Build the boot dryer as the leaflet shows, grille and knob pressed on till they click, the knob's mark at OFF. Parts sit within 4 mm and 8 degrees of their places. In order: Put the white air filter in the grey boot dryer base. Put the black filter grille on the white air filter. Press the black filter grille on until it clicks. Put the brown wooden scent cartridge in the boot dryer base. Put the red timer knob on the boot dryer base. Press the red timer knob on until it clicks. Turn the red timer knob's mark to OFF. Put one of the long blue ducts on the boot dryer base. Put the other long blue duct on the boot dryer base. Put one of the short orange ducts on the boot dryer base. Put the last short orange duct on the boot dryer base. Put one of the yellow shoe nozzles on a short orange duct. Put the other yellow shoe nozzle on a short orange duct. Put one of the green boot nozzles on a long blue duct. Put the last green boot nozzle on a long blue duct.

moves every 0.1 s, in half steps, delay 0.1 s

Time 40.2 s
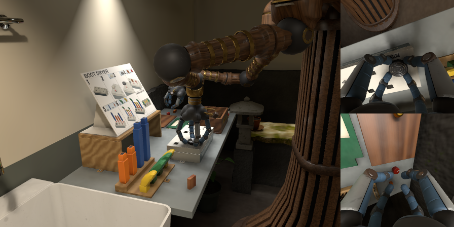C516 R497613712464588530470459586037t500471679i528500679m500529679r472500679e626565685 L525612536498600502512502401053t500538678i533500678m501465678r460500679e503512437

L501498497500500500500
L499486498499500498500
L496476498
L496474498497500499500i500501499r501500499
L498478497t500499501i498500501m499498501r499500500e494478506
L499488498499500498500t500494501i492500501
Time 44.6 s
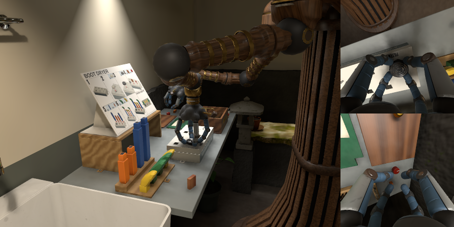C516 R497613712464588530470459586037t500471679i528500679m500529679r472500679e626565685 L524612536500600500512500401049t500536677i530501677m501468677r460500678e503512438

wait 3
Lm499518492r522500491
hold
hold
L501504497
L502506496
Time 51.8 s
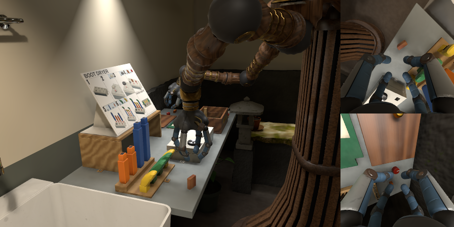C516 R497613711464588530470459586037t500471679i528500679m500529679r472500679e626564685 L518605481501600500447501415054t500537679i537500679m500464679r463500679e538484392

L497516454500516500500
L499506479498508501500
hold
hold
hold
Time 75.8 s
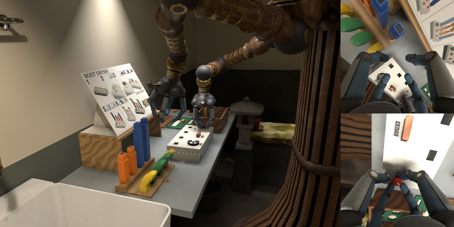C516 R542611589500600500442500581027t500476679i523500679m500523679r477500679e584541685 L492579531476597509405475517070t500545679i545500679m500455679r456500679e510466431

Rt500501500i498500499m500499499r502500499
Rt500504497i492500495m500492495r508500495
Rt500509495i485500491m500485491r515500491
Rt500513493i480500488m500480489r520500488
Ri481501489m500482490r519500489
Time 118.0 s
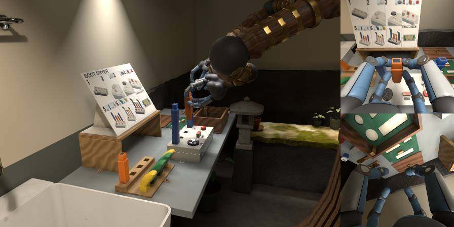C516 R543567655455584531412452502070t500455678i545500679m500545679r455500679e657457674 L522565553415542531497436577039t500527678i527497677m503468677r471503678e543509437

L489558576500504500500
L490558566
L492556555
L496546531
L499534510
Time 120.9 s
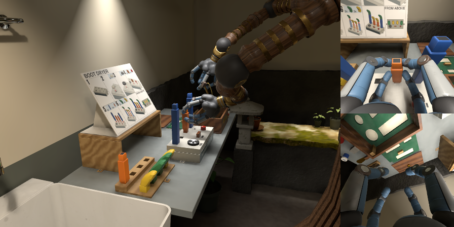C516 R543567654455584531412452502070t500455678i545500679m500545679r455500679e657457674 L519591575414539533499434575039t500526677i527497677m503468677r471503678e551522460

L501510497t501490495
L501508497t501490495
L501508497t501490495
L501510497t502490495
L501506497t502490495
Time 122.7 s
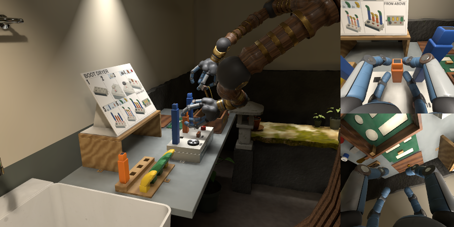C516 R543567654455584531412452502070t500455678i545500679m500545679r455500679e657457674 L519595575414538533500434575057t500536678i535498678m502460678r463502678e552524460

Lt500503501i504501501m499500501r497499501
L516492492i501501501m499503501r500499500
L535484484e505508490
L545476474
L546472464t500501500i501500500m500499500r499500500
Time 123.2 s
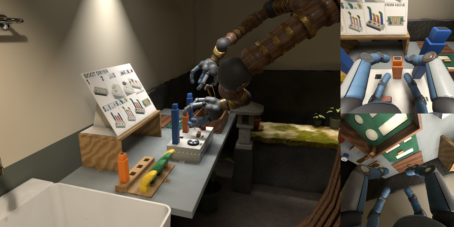C516 R543567655455584531412452502070t500455678i545500679m500545679r455500679e657457674 L524593573414538533500434575064t500542679i542500679m500458679r458500679e553525459

L529472441t500503500i503500500m500497500r497500500
L507472419
L491470406500498500500
L487470402
L485470400
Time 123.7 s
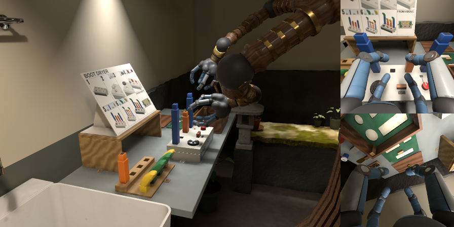C516 R543567654455584531412452502070t500455678i545500679m500545679r455500679e657457674 L528585553414539533500434575070t500545679i544500679m500456679r455500679e550521443

L485470400
L483474399497498499500
L478478400e496452410
L471482400e504452410
L463488402e506448413
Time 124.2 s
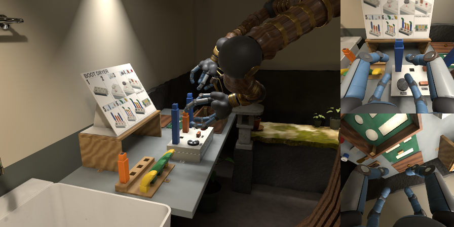C516 R543567654455584531412452502070t500455678i545500679m500545679r455500679e657457674 L523578526414539533499435576070t500545679i544500679m500455679r455500679e547509418

L456494407e507444419
L450500411499498498500e511444424
L445506414
L440512418e522462434
L434518424e539488427
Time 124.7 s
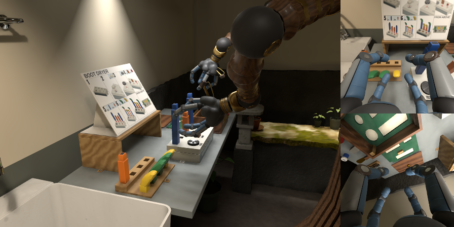C516 R543567654455584531412452502070t500455678i545500679m500544679r455500679e657457674 L509578502414540532498435576070t500545679i544500679m500455679r455500679e549494396

L430520428e555514427
L428524432e548514441
L427528435e534508461
L425528439499500498500e538518466
L426530441e529516474
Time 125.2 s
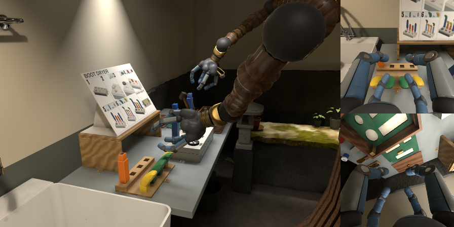C516 R543566654455584531412452501070t500455678i545500679m500545679r455500679e657457674 L488585483414540531498435576070t500545679i544500679m500455679r455500679e561494379

L428530440
L428526440
L439522449
L457516463
L479508478
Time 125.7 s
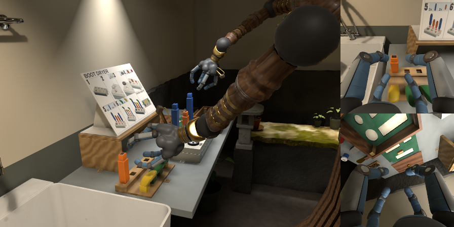C516 R543567654455584531412452502070t500455678i545500679m500545679r455500679e657457674 L469593468414541531497436577070t500545679i545500679m500455679r455500679e566496374

L495500492
hold
hold
hold
hold
hold
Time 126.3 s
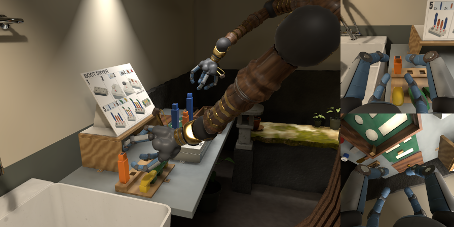C516 R543567654455584531412452502070t500455678i545500679m500545679r455500679e657457674 L467594466414541531497436577070t500545679i545500679m500455679r455500679e566497374

hold
L503498501
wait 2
L489510505
L474522512502498499500
L469528515
L467526512
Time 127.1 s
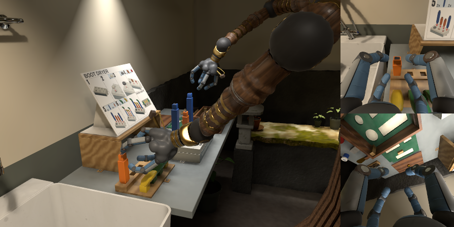C516 R543567654455584531412452502070t500455678i545500679m500544679r455500679e657457674 L463597468414541531496435576070t500545679i545500679m500455679r455500679e564499377

L472522511
L477518508
L483514506
L486512504499498498500
L492506503
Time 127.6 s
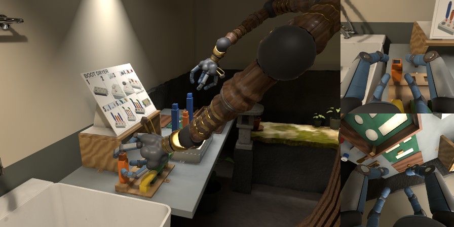C516 R543567654455584531412452502070t500455678i545500679m500545679r455500679e657457674 L456603471414541531496435576070t500545679i545500679m500455679r455500679e561504384

L498500501500500500500
hold
Lt500497500i497500500m500504500r503500500
Lt500495500i495500500m500506500r505500500
Lt500495500i495500500r505500500
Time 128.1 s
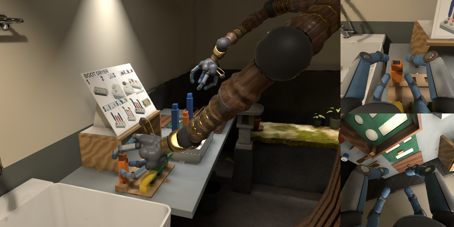C516 R543567654455584531412452502070t500455678i545500679m500544679r455500679e657457674 L455604471414542530495435576067t500543679i543500679m500457679r456500679e560505386

Lt500495500i495500500m500506500r505500500
Lt500495500i495500500m500506500r505500500
Lt500495500i495500500m500506500r505500500
Lt500495500i495500500m500506500r505500500
Lt500495500i495500500m500502499r501500500
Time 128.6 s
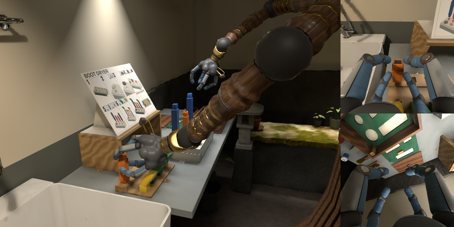C516 R543567654455584531412452502070t500455678i545500679m500545679r455500679e657457674 L455604471414542530495435576051t500535679i536500679m500465680r463500679e560505386

Lt500495500i495500500
Lt500498500i494500500
Lt500501500i494500500
Li494500500
Lt500496498i497500498m499504498r505499498
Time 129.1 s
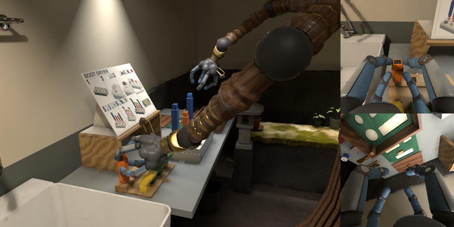C516 R543567654455584531412452502070t500455678i545500679m500545679r455500679e657457674 L455604471414542530495435576048t500532679i529500680m501465679r463501679e560505386

Lt500490496i492501495m499511496r512499495
Lt500486494i486501492m499517493r518499492
Li484502492m499518492r518499492
hold
Li485504493m497516493r514497495
Lm496516493
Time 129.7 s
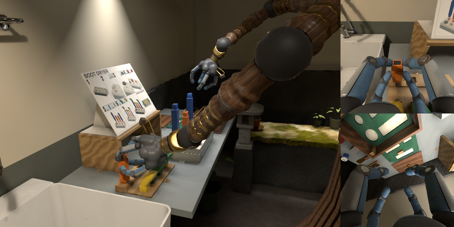C516 R543567654455584531412452502070t500455678i545500679m500545679r455500679e657457674 L455604471414542530496435576040t500528677i527498678m502468678r468502677e560505386

Li485505493r513496495
hold
L502494499
L502476499i485506493m495515493r513495494
L503456498
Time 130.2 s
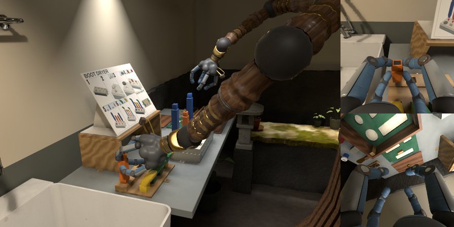C516 R543567654455584531412452502070t500455678i545500679m500545679r455500679e657457674 L455603471414542530495435576040t500528677i527498678m503468678r468503678e560504386

L509446499
L521442499
L544440498i485507493m494515493r513494494
L568438499
L582438502
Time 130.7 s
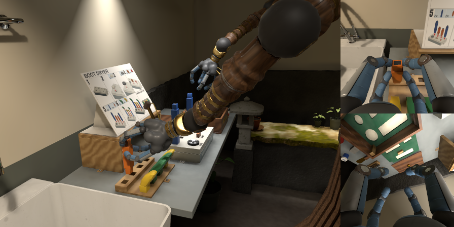C516 R543567654455584531412452502070t500455678i545500679m500545679r455500679e657457674 L462588471414542530495436576040t500528677i527498678m502468678r468502678e560493380

L585442507i485508492r513493494
L585448524
L582456542500502500500
L576464558e491506513
L572470568i485509493m493515493r513492494
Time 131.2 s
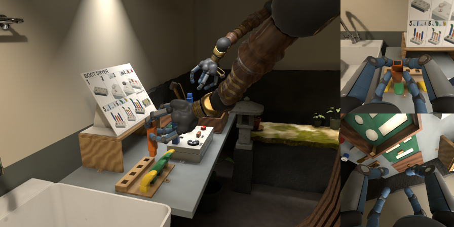C516 R543567654455584531412452502070t500455678i545500679m500544679r455500679e657457674 L485573478415542531496436576040t500528677i527498678m502468678r468502678e562483372

L570476576
L567480578501502502500
L563482583
L561486584
L559488584i485510492m492515493r513491494e472550568
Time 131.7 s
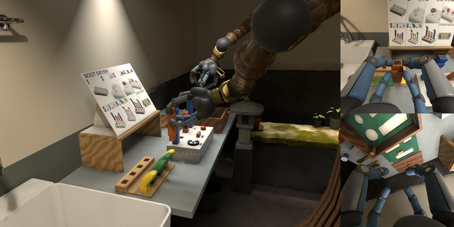C516 R543567654455584531412452502070t500455678i545500679m500545679r455500679e657457674 L503567500415542532497435576040t500528678i527498678m502468678r468502678e557490382

L557486585500502500500e476550570
L557488585
L555492586
L549498590
L541502593t501490496i485511492m491515493r513490494
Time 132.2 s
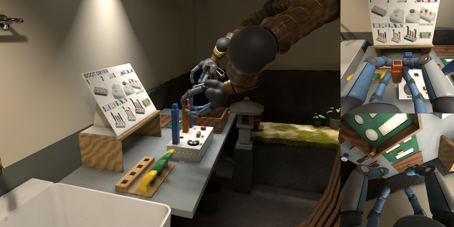C516 R543567654455584531412452502070t500455678i545500679m500545679r455500679e657457674 L518565524415542532497436576040t500528678i527499678m502468678r468502678e550503403

L526514592501502502500e493548593
L508528590
L481542577
L457552563502502499500
L453558549
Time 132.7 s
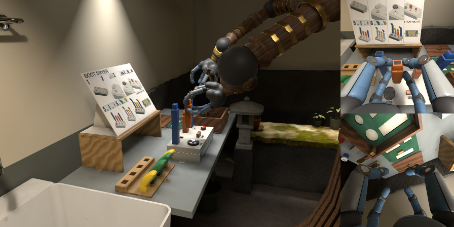C516 R543567655455584531412452502070t500455678i545500679m500545679r455500679e657457674 L520573549415542532498436577040t500528678i527499678m502468678r468502678e548515429

L459556536
L474548519t501490495m490515493r513489494
L489534505
L498518497
hold
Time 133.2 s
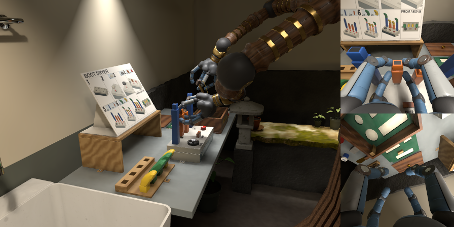C516 R543567654455584531412452502070t500455678i545500679m500545679r455500679e657457674 L512586556416542533498435576040t500528678i527499678m502468678r468502678e549520438

hold
Lt501490495m489516493
hold
L501498497
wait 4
L501498494
hold
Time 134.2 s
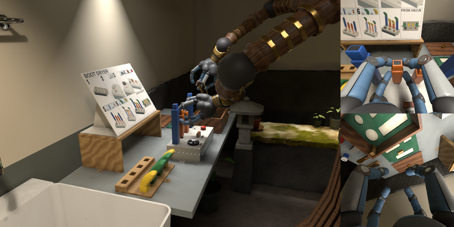C516 R543567654455584531412452502070t500455678i545500679m500544679r455500679e657457674 L512586556416542534498435576040t500528678i527499678m502468678r468502678e549520437

hold
hold
L501500497
L500506500
L502508499
L502508499
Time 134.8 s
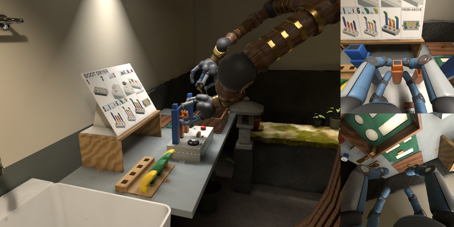C516 R543567654455584531412452502070t500455678i545500679m500544679r455500679e657457674 L512588556416542534498435576040t500528678i527499678m502468678r468502678e549520437

L502510499
L503510498
L502508496
L501508497
L501510497
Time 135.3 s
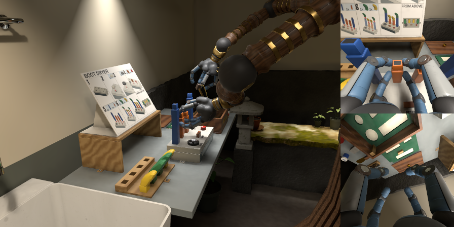C516 R543567654455584531412452502070t500455678i545500679m500544679r455500679e657457674 L512591556416542534498435576040t500528678i527499678m502468678r468502678e550521438

L502510499t501490495m489516492
L502508499t501490495
L501508497t501490495
L501508497t501490495
Lt501490495
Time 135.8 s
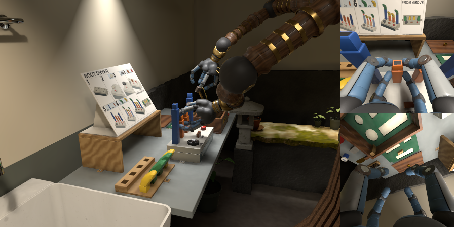C516 R543567654455584531412452502070t500455678i545500679m500545679r455500679e657457674 L512594556416542534498435576040t500528678i527499678m502468678r468502678e551523439

Lt501490495
Lt501489495
Lt501489495
Lt501494497i491504496m496510496r508496497
Lt500499499i498501499m499502499r501499499
Lt500501500i501500500m500499500r499500500
Lt500501500i502501500m499498500r498499500
Lt500502500i502501500m499498500r498499500
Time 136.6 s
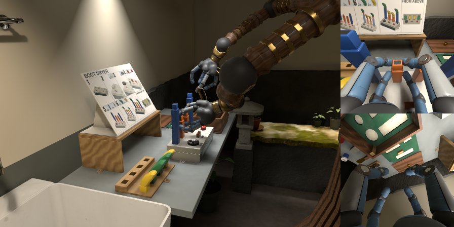C516 R543567654455584531412452502070t500455678i545500679m500545679r455500679e657457674 L512594556416542534498435576044t500530678i528497678m503467678r467503678e551523439

Lt500503500i502501500m499498500r497499500
Lt500509500i511502500m498492500r492498500
Lt500512500i515502500m498489500r489498501
Lt500509501i511502501m498492501r492498501
Lt500504501i505501501m499497501r498499501
L510494493m499501501
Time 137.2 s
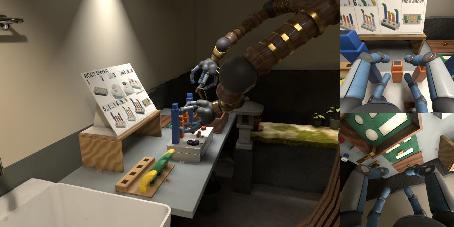C516 R543567654455584531412452502070t500455678i545500679m500544679r455500679e657457674 L512594556416542534498435576066t500542678i542500679m501457678r456500679e551523439

L529484486
L544478479e507506481
L550478470505496497500
L543484463511492491500t500495500i495500500m500505500r504500500
L525496458516488485500m500506500r505500500
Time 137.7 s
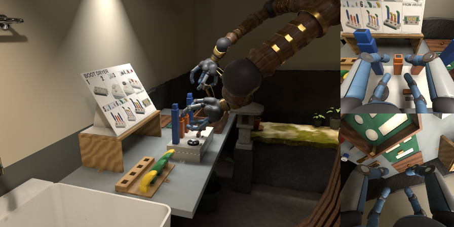C516 R543567654455584531412452502070t500455678i545500679m500545679r455500679e657457674 L521590551416543533495433574064t500542679i542500679m500458679r458500679e553524434

L510506456523486480500t500495500i495500500r505500500
L506510453525484479500t500495500i495500500m500505500r505500500
L507510452522482479500t500498499i497500499m500503499r502500499
L506510453522482479500t500494498i492500497m500509497r508500497
L504508455523480480500t500499500i499500500m500501500r501500500
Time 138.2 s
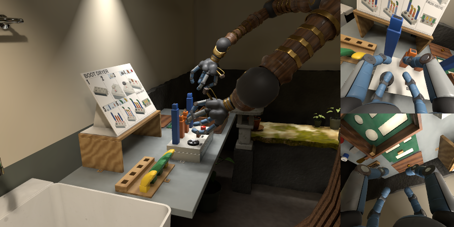C516 R543567654455584531412452502070t500455678i545500679m500545679r455500679e657457674 L524592539421552531471423557050t500535679i535500679m500465679r464500678e559528420

L502510456523480480500t500496499i494500498m500506498r506500498
L501510457522480479500t500493497i490500496m500510496r510500496
L496508457522480479500t500501501i502500501m500498501r499500501
L493508459522478479500e540518462
L489510462520478480500e539520468
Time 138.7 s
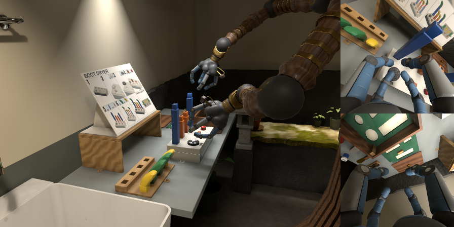C516 R543567654455584531412452502070t500455678i545500679m500544679r455500679e657457674 L524595527426561529447421531038t500530677i528500677m500472677r471500676e569532406

L486510464519478481500
L482510464519478481500t500501500
L477510465519476481500
L476510466519476481500
L473508470519476481500
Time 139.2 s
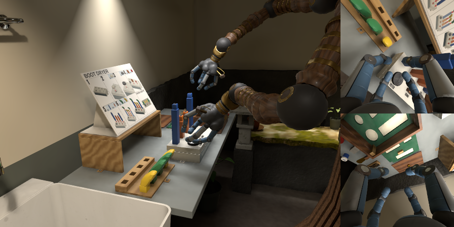C516 R543567654455584531412452502070t500455678i545500679m500545679r455500679e657457674 L519599518433570525428430503047t500534679i534500679m500467679r466500679e579537398

L469508470519474481500
L467510471517474482500
L465510472517474482500e523518506
L465508472517474482500e521520510
L465508472515472483500
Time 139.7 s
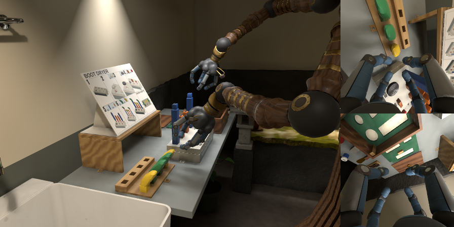C516 R543567654455584531412452502070t500455678i545500679m500545679r455500679e657457674 L509602510441578522420447473047t500534679i534500679m500467679r466500679e585541396

L469508475514474484500
L477506479510480489500
L486504485506488494500
L495500492503494498500
hold
